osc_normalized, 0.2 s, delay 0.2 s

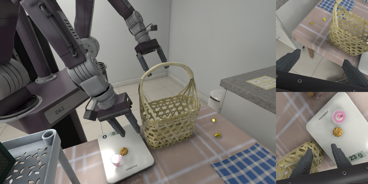R 399 -48 108, 30 20 -93, -88 -33 -35, 49. L 401 266 218, 53 -22 -82, -43 -90 -4, 110. Camera 596 -344 474, -39 77 -51, 90 42 -7

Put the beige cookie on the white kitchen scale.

[-0.025, -0.015, 0.045, 0.043, 0.006, -0.083, 0.12, 0.000, 0.000, 0.000, 0.000, 0.000, 0.000, -1.00]
